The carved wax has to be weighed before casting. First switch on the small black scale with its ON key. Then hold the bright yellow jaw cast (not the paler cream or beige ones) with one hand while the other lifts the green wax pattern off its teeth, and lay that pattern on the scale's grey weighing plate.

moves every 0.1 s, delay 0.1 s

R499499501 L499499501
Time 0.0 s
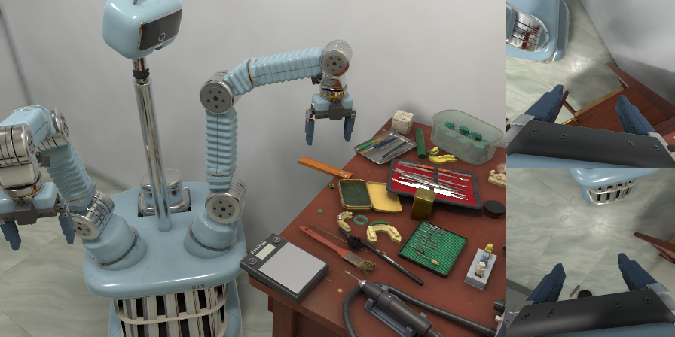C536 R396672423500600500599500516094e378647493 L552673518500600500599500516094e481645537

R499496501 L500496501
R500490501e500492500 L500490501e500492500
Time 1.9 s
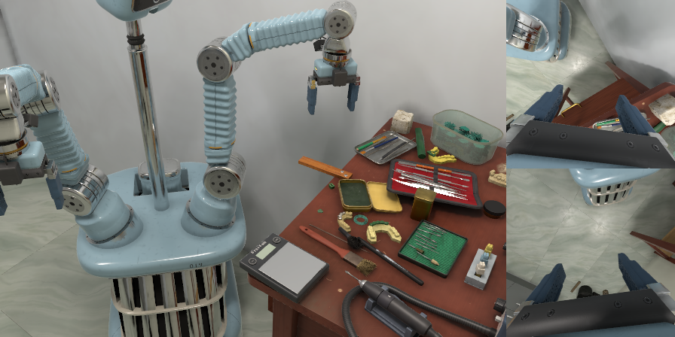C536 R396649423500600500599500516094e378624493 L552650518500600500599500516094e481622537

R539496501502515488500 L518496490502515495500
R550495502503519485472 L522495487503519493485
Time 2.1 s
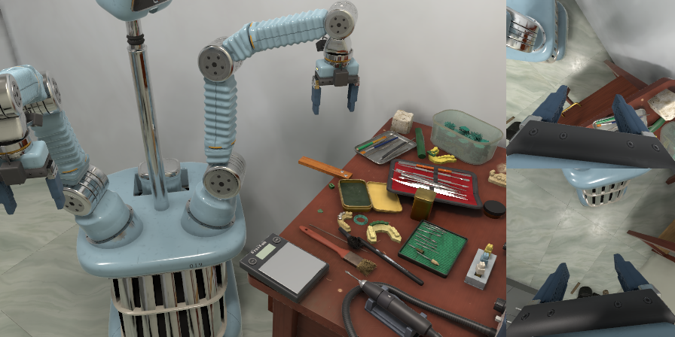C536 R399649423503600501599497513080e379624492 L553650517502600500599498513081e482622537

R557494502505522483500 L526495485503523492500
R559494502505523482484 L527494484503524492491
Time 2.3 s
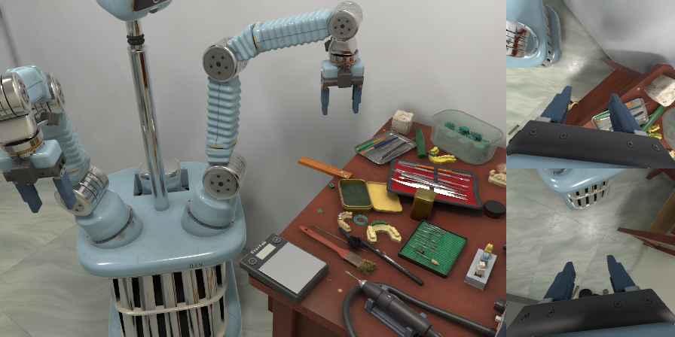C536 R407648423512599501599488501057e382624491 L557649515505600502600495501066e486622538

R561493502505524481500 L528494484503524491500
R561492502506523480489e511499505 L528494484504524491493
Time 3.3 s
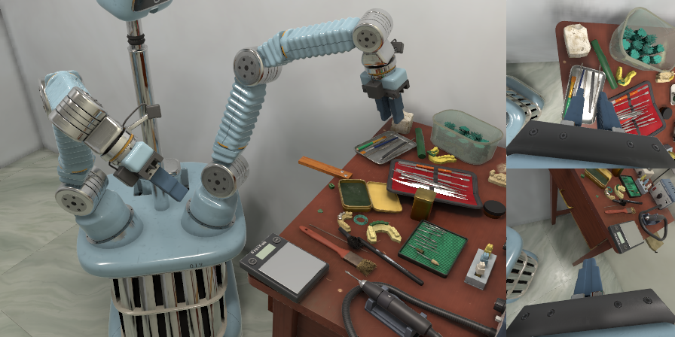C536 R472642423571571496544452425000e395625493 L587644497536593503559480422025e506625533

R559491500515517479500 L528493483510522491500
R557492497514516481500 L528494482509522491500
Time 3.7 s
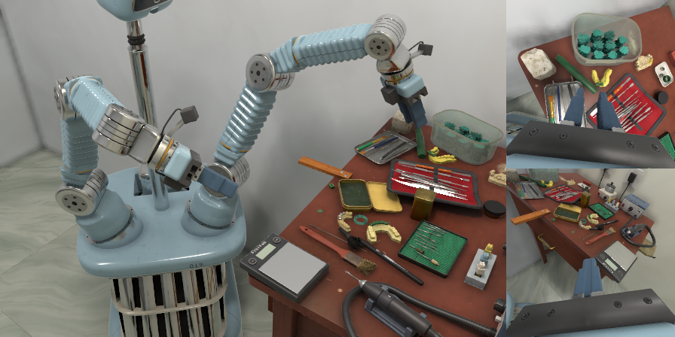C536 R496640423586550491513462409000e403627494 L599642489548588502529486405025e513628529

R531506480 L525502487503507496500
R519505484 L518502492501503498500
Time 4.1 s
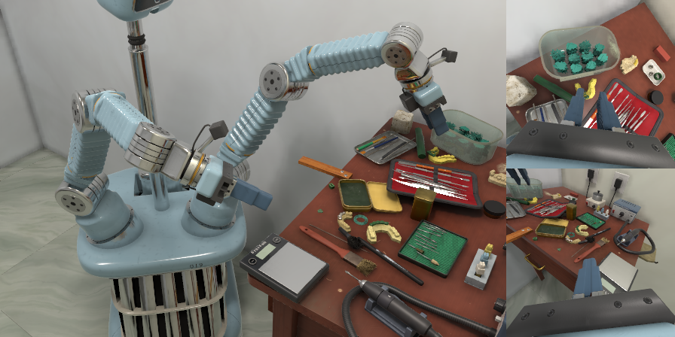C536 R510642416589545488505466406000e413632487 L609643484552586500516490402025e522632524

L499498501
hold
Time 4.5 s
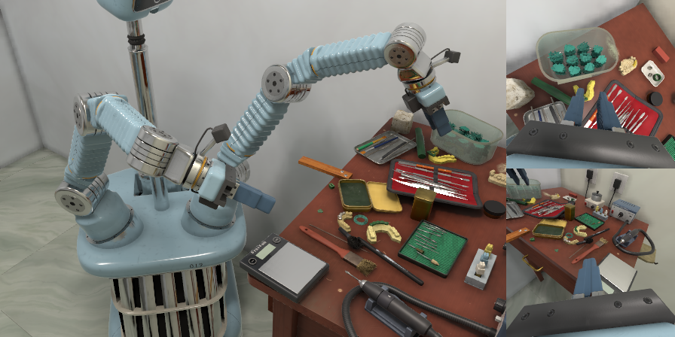C536 R511642415589544489504466406000e414633486 L610644484552586500516490402025e523633523

L499497501
R498497501 L498496501
L498496501
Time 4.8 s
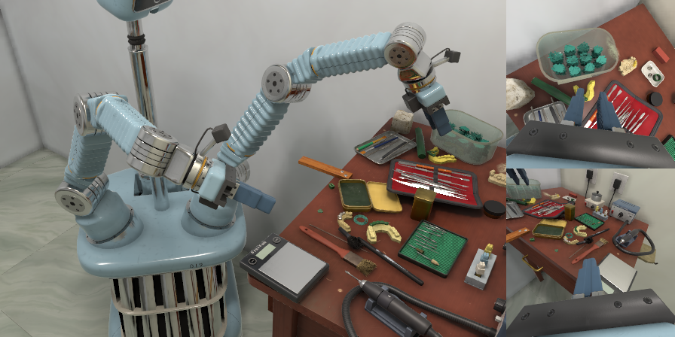C536 R511642415589544488504466406000e414633486 L610643484552586500516490402025e523633523

R498497502
hold
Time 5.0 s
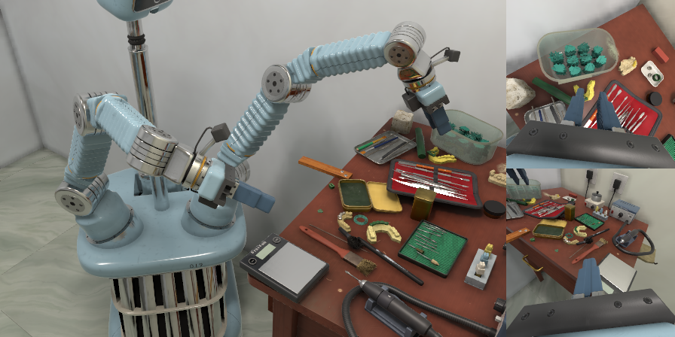C536 R510642415589544488504466406000e414633486 L610643484552586500516490402025e523633523

R499498501
hold
R500500499
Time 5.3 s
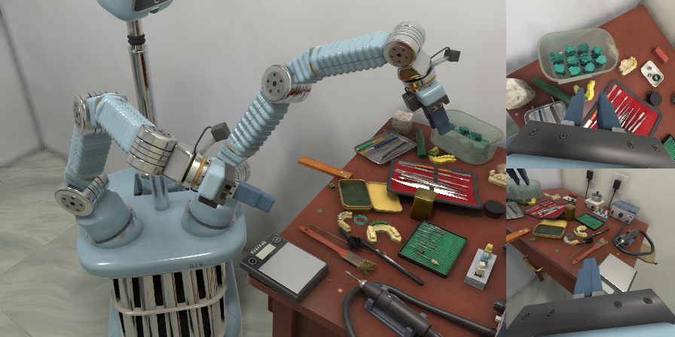C536 R510642415589544488504466406000e414633487 L610643484552586500516490402025e523633523

R502506496
R506514491
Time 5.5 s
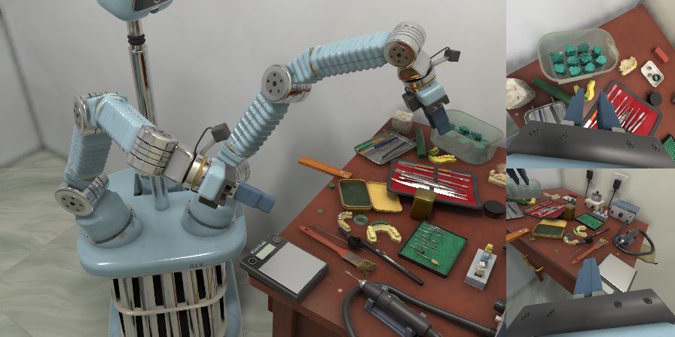C536 R510642415589544488504466406000e414633486 L610643484552586500516490402025e523633523

R509521487500501500500e513509493
R509523487 L500500501
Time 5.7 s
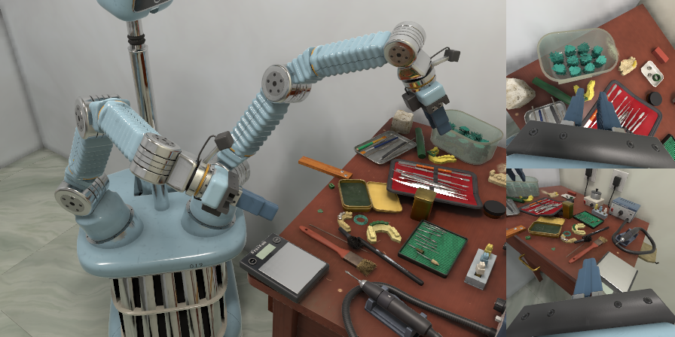C536 R512646412589544488504466406000e415634485 L610643484552586500516490402025e523633523

R505521492 L503507500501500502500
R501516497 L506514499502500505500
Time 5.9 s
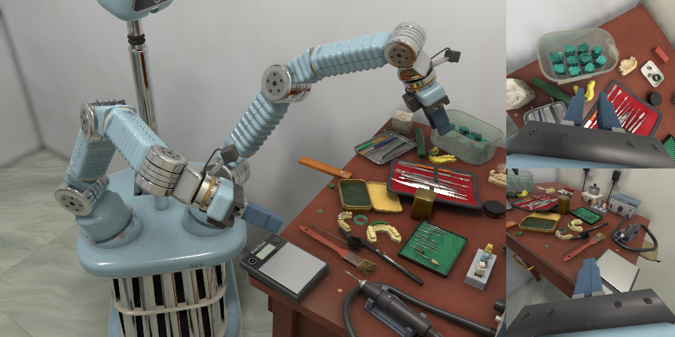C536 R514651410589544488504467406000e418636484 L610644484552586500516490402025e523632523

R499511500 L510521498503501507500
R499506501 L512524498503501507500
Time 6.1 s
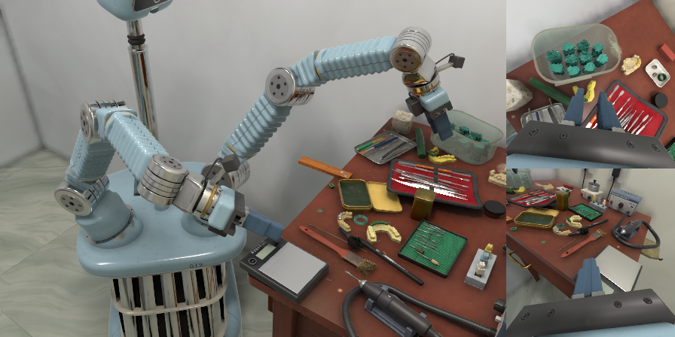C536 R514654409589544488504466406000e418636483 L612647483548588501516493402025e525634522

R499503501 L512524498503501507500
R499502501 L510522499503500506500
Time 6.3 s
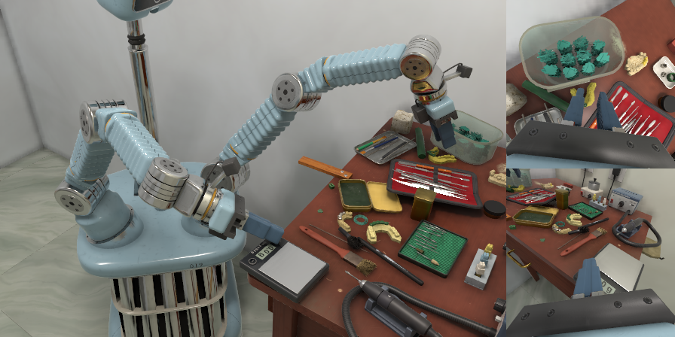C536 R514656409589544488503466406000e418636483 L615653482543590503516496401025e529637519

L508518500502500504500
R499500501500500500500 L506514501501500503500
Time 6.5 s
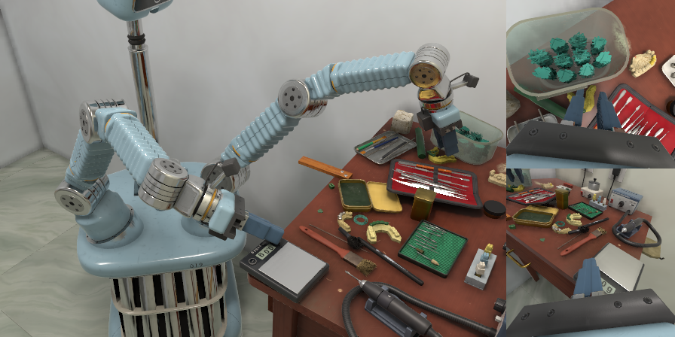C536 R514656409589544488503466406000e418636483 L617656482540591504515498401025e533640517

R499496501 L504511501
R499491501 L502507501501500501500
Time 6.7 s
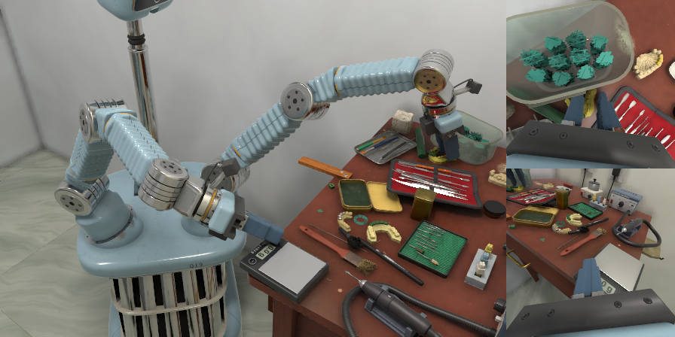C536 R514656409589543487503466406000e418636483 L618660482538592505515499401025e534641516

R499486501 L501503502
R499485501 L500500501
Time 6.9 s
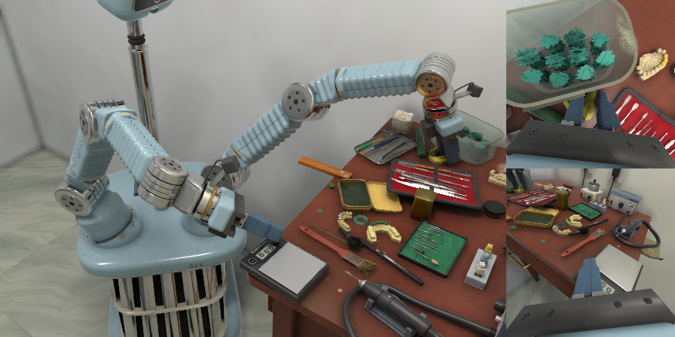C536 R514654409589544488503466406000e418636483 L619662482537593506516500401025e535642516

R499489501
hold
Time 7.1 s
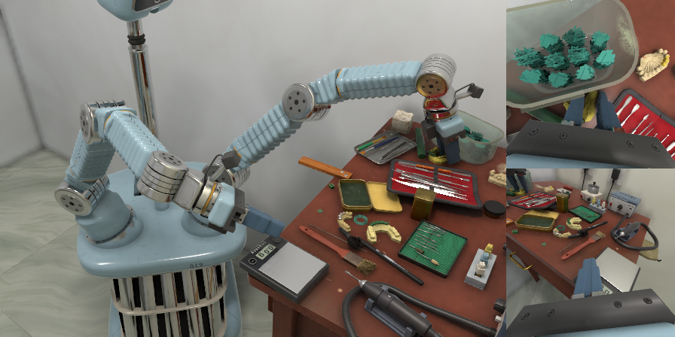C536 R515651409589544488503466406000e418636483 L619662482537593506516500401025e535642516

hold
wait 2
R499498501500500500510 L499498501499500500475
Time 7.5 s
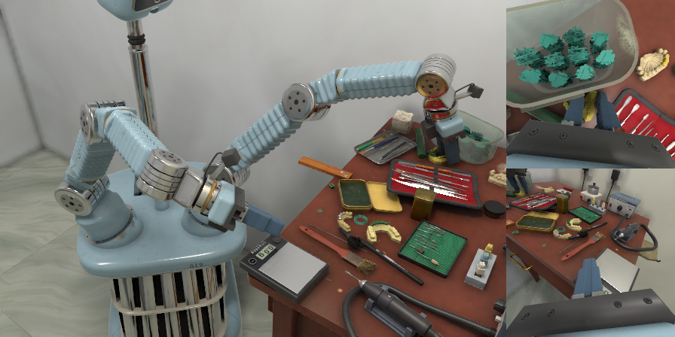C536 R515651409589544488503466406000e418636483 L619662482537593506516500401025e535642516

R499498501500500500507
L499498501500500500500
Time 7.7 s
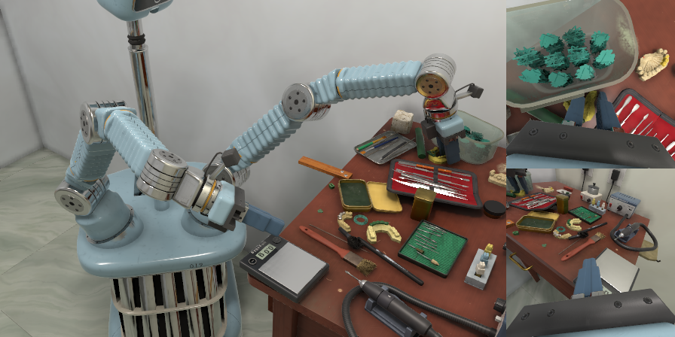C536 R515651409589544488503466406000e418636483 L619662482537593506516500401017e535642516

hold
hold
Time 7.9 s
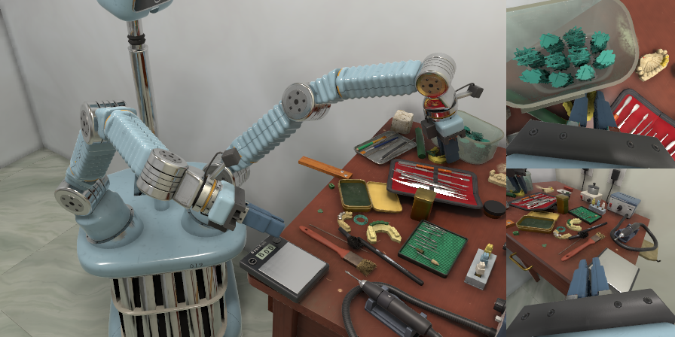C536 R515651409589544488504466406010e418636483 L619662482537593505516499401016e535642516

hold
hold
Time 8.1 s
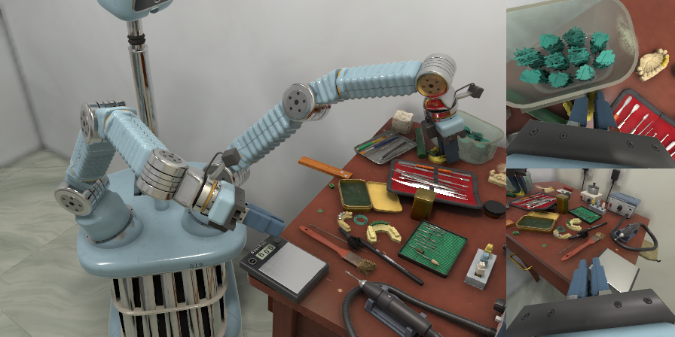C536 R515651409589544488503466406010e418636483 L619662482537593506515500401016e535642516

hold
L498497500
R495494505 L496492500499500499500
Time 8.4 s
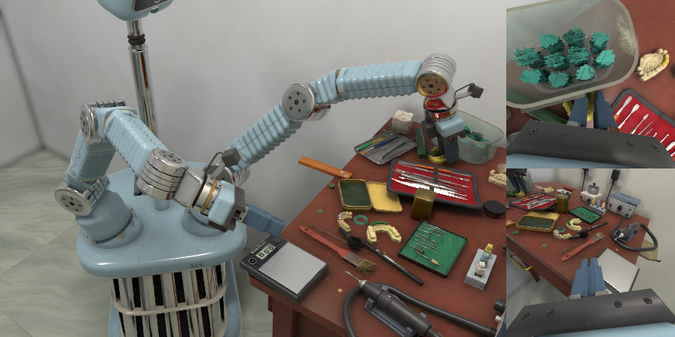C536 R515651409589544488503466406004e418636483 L619662482537593506516500401016e535642516

R490488510 L493484500499500498500
R488480522501499498500 L488472500498500496500
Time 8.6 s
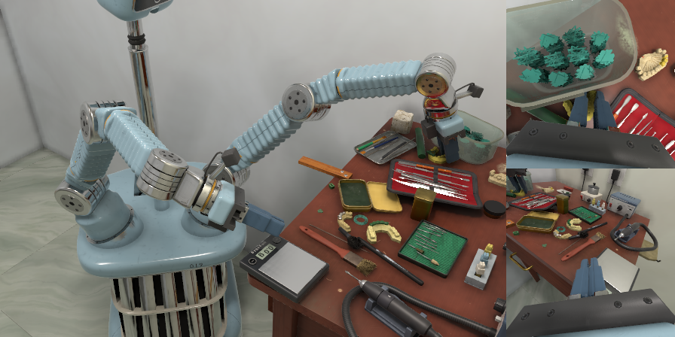C536 R514651409589544488504466406004e418636483 L619662482537593505516500401016e535642516

R490476534504498495507 L483465498498500494500
R500478547508496491500e482486523 L471467493498500494500
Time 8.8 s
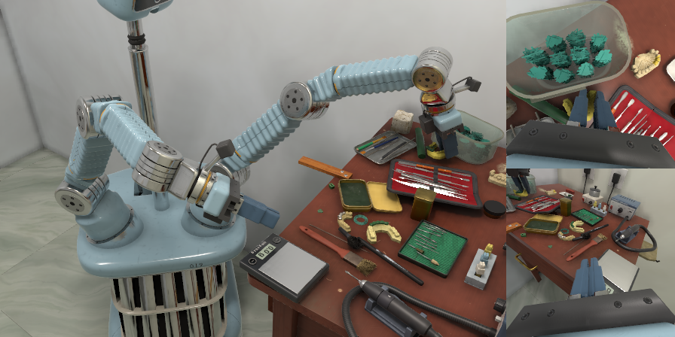C536 R512648412589544488503467406004e415633486 L618659482539592505515499401016e533640516

R512483555511494488512 L458475488
R520488558513492486500 L448484484500500501500
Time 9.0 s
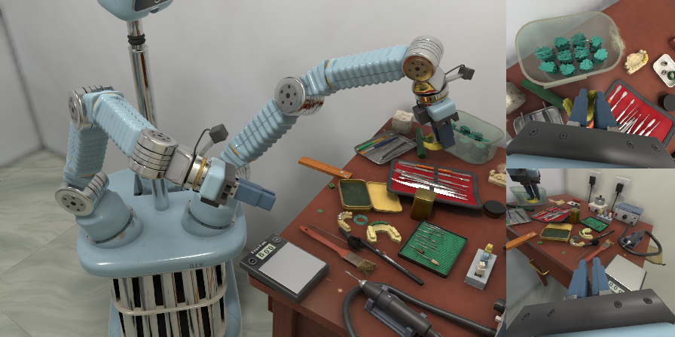C536 R511643419591540491504470405011e410630491 L614651481543590504515497401016e529637518

R522488558514492485507 L444490482501500503500
R522488559514492485500 L441493480501500504500
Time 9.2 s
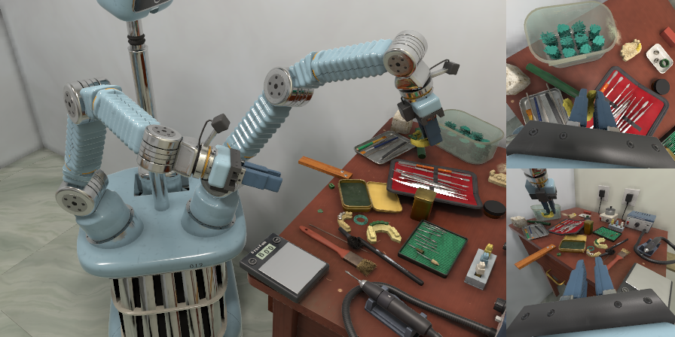C536 R516640434596530500506479402018e407628494 L602647478544590503515496401016e523633521

R521488558513492485505e496496510 L441493481501500504500
R525489551511493487500 L443493482501500504500
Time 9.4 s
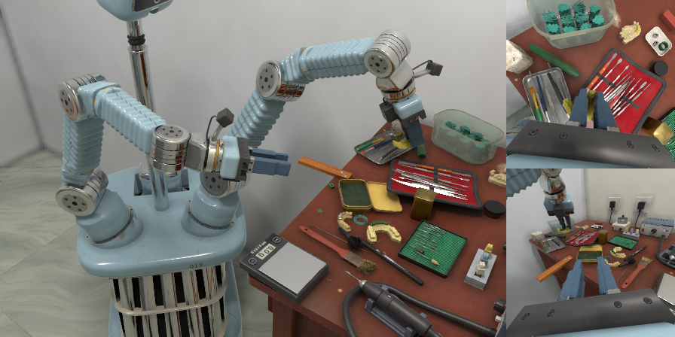C536 R519639442597522506509486401025e405627496 L593646474543590504515497401016e518630523

R532492543509495490500 L447494483501500504500
R537495530506497494500 L458496486501500504500
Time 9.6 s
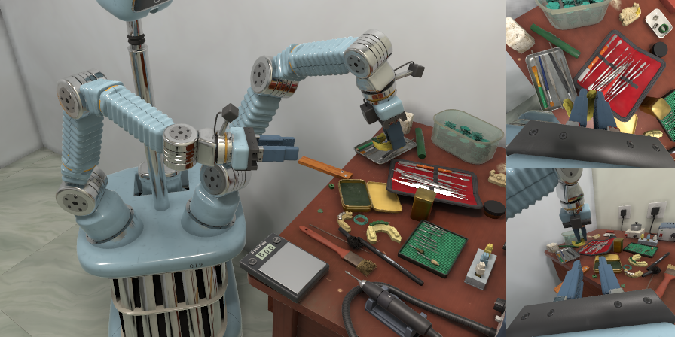C536 R525636456599508514514495401030e405626498 L579644470541591504516498401016e515628525

R539497519503498497500 L470496490501500503500
R534498510 L483497495
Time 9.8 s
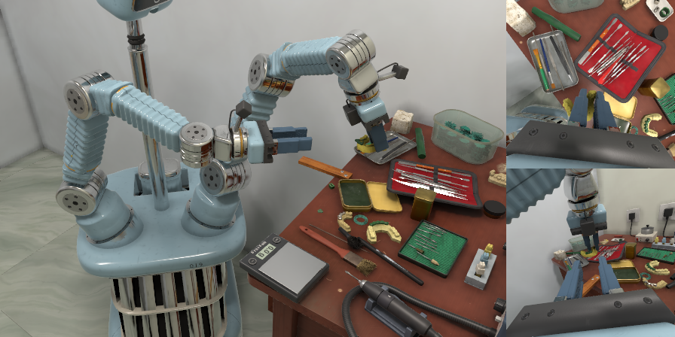C536 R531635462599504516516499401030e410628499 L571644467539592505515499401016e513628525

R526499506500500499500
R513498502
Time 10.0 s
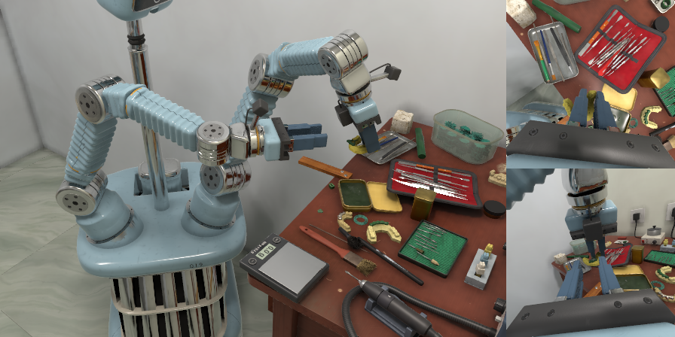C536 R541635465598503518518500402030e416630498 L566643465538593506515500401016e513628525

hold
hold
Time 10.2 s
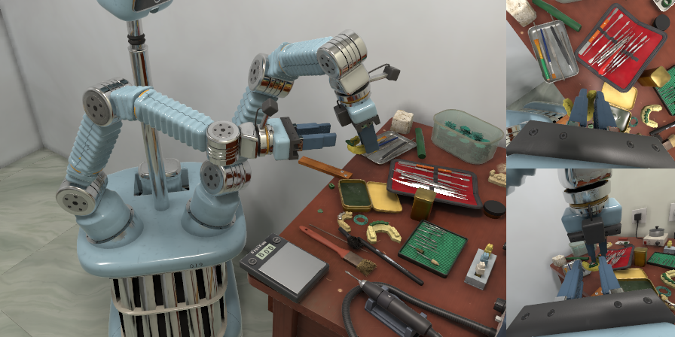C536 R545635466598502517517500401030e419632498 L566643465537593506516500401016e513628525

hold
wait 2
R506500502500501500500e508504504
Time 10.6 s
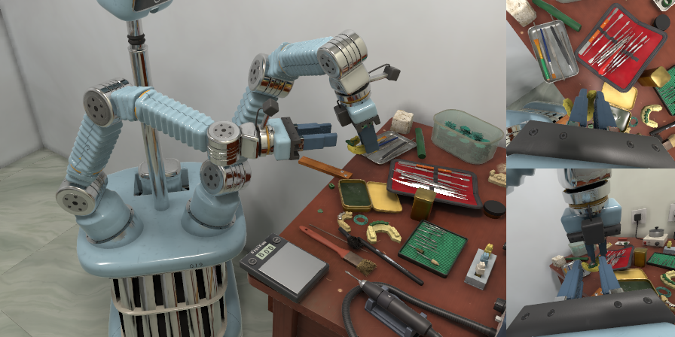C536 R545635465599502517517500401030e419632498 L566643465537593506516500401016e513628525

R513502503500502500500
R519503504500503500500
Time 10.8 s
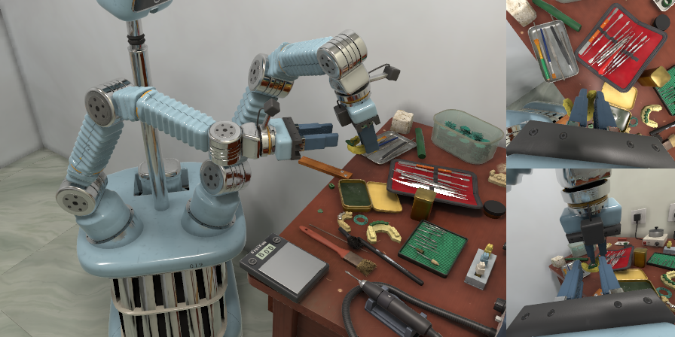C536 R546636466599502516516500401030e419632498 L566643465537593506516500401016e513628524

R519503504500504499500
R516503504
